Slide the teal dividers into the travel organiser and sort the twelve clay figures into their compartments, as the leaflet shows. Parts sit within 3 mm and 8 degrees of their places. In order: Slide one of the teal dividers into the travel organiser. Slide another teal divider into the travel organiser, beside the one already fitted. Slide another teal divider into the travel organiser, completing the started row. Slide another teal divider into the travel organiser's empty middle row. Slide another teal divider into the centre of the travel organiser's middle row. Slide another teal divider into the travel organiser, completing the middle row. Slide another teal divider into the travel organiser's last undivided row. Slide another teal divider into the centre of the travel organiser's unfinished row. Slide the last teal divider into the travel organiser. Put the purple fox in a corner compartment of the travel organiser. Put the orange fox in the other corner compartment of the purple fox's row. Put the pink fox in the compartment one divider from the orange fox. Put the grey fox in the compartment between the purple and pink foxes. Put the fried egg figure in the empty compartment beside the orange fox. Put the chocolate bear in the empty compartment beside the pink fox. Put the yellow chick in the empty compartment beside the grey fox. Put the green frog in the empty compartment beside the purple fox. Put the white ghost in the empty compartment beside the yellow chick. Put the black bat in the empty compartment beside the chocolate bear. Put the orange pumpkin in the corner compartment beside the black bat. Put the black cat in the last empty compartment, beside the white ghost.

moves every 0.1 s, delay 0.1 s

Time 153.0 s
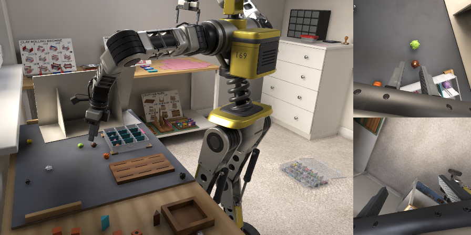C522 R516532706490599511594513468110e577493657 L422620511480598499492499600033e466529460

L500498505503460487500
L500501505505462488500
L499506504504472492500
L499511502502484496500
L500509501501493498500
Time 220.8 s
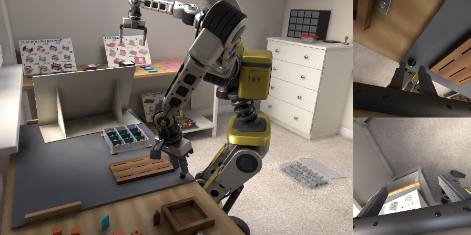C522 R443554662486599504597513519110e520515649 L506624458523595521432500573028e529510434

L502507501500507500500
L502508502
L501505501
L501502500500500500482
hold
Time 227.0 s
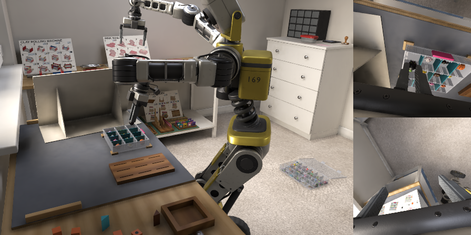C522 R443554662486599504597513519110e520515649 L455618547472595487541500409014e462550484

L500517499
L500517500
L500511501
L500506500
L501503500
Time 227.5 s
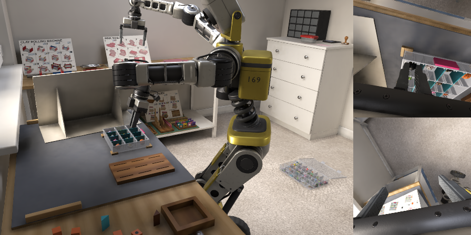C522 R443554662486599504597513519110e520515649 L455625547472595487541500409014e462553485

hold
L500500500
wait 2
L500500500500499500510
L500500500500499500503
hold
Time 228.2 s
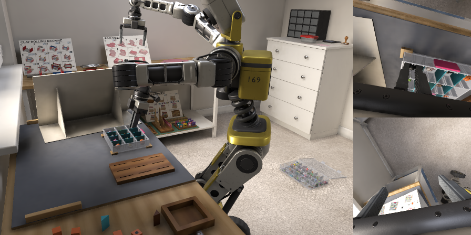C522 R443554662486599504597513519110e520515649 L455626546472595487542500409021e462554485

hold
hold
hold
hold
L500493500
L500484499
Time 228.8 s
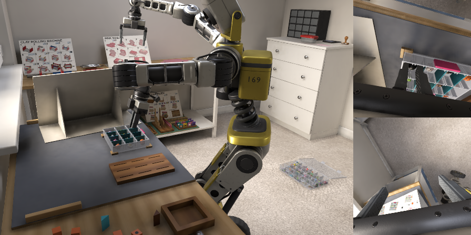C522 R443554662486599504597513519110e520515649 L455625547472595487542500409017e462553485

L498475494501497498500
L495469488502493497500
L490464478503488495500
L486461470504483493540
L483459466505480493540
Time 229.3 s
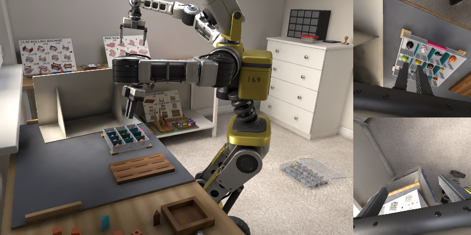C522 R443554662486599504597513519110e520515649 L452609539480597487555500416017e464547477

L483459465505480493540
L483458466506480493540
L483458466506480494540
L483461468506481495500
L485465472506483496500e512488484
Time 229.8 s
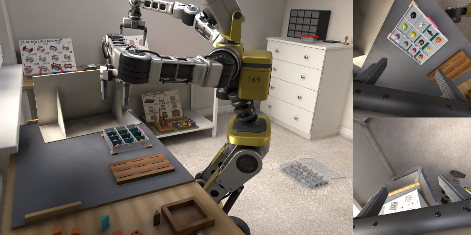C522 R443554662486599504597513519110e520515649 L442584518497600496584500446105e474540456

L489474480504488497500e509490489
L493484487503493498500
L496493494501497499500
L499498498500499500500
hold
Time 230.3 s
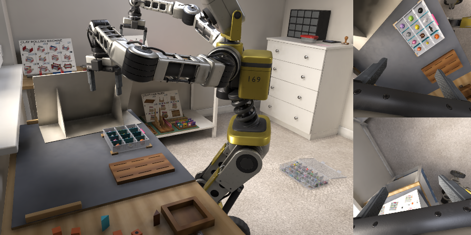C522 R443554662486599504597513519110e520515649 L438575512500600501590500457105e477537453

hold
hold
hold
hold
hold
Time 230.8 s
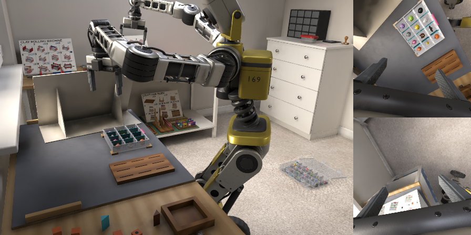C522 R443554662486599504597513519110e520515649 L438576512500600501590500457105e477537453

hold
hold
hold
hold
hold
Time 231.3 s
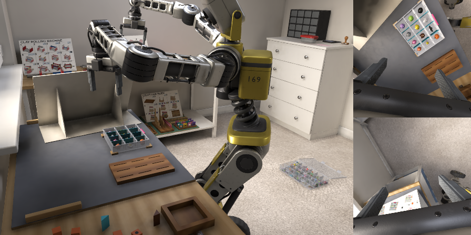C522 R443554662486599504597513519110e520515649 L438576512500600501590500457105e477537453

done
